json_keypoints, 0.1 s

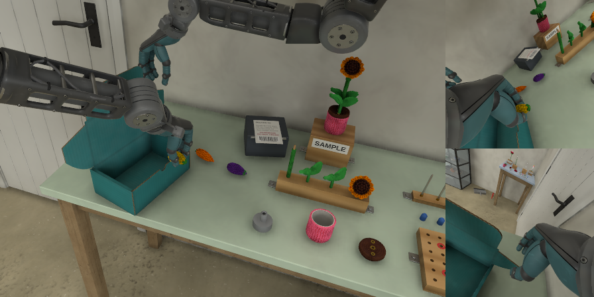R 430 95 998, -17 0 -99, 83 54 -14, 39, tips 15 20 124, 21 74 126, 4 74 125, -12 75 122. L 208 109 900, 0 1 -100, -63 77 1, 10, tips 15 -33 124, 21 -57 125, 5 -58 125, -13 -52 121. Base. Camera -440 314 1452, 71 -35 -61, -40 -91 5
{"right": {"points": [449.7, 94.8, 1116.6, 405.1, 79.3, 1002.4, 454.2, 111.2, 994.2], "thumb": [15.3, 20.0, 124.3], "index": [21.0, 73.8, 125.6], "middle": [4.1, 74.2, 125.0], "ring": [-12.4, 74.9, 121.8]}, "left": {"points": [208.2, 107.6, 1020.3, 198.4, 120.6, 900.5, 217.5, 97.2, 900.2], "thumb": [15.2, -32.6, 124.5], "index": [20.8, -57.2, 125.5], "middle": [4.6, -58.3, 124.8], "ring": [-13.0, -51.9, 121.4]}, "base": [0.0, 0.0, 0.000]}

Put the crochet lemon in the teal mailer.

{"right": {"points": [450.0, 94.8, 1116.6, 405.3, 79.2, 1002.4, 454.6, 111.3, 994.1], "thumb": [15.5, 19.6, 124.4], "index": [20.9, 74.0, 125.7], "middle": [4.1, 73.5, 124.7], "ring": [-12.4, 75.0, 121.7]}, "left": {"points": [258.9, 125.8, 1023.1, 249.7, 137.6, 903.2, 268.3, 116.9, 903.0], "thumb": [15.2, -33.6, 124.5], "index": [20.6, -55.3, 124.7], "middle": [4.6, -57.4, 124.5], "ring": [-13.0, -52.1, 121.4]}, "base": [-0.1, 0.0, 0.000]}
